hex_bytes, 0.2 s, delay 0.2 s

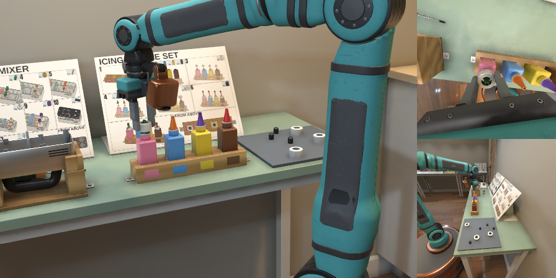R -176 363 1266, 1 100 0, 74 0 67, 35. Camera 506, -1 31 95, 100 4 0

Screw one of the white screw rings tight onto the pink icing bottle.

7FC805827800800800FFF
